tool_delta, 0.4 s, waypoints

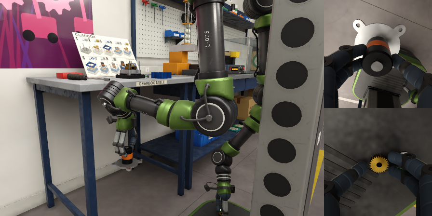R 276 640 805, 0 100 0, 6 0 100, 29, tips 0 -24 145, 12 23 147, -12 23 147. L -133 318 737, 0 100 0, 46 0 89, 33, tips 0 25 145, 12 -24 146, -12 -25 146. Base. Camera 918, 0 20 98, 100 -1 0

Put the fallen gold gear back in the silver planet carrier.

R500500502501499500501t500500500i500500500m500500500 L500500501500500500485t500472488i500523491m500523491 B500500500
